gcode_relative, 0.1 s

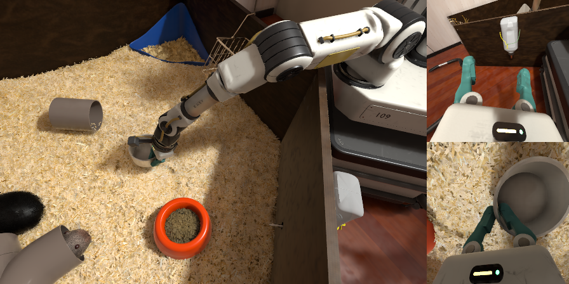R 286 -681 75, 16 -36 -92, -72 -68 14, 4. L 368 122 371, 26 -96 -14, -88 -17 -44, 72. Camera 641 -444 742, -58 -9 -81, -24 97 7

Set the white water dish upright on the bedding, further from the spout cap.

T1 G91 G1 X-0.4 Y-0.6 Z-2.6 A0.4 B0.0 C0.4 S26.9
T2 G91 G1 X0.0 Y-0.1 Z0.0
